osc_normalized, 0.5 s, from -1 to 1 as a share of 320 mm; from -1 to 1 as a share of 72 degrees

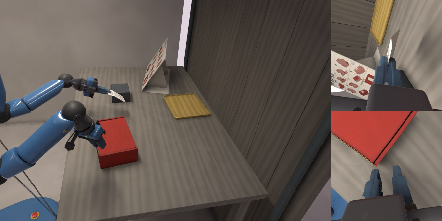R 515 -4 170, 27 30 -92, 87 -48 10, 20. L 512 436 161, 91 19 -38, -36 -15 -92, 0. Base. Camera 643 -753 843, 14 82 -56, 99 -11 8

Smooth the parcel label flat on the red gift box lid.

[0.157, 0.223, 0.010, -0.053, -0.019, 0.249, 1.00, 0.029, -0.431, 0.005, 0.049, -0.031, 0.039, 1.00, 0.000, 0.000, 0.000]
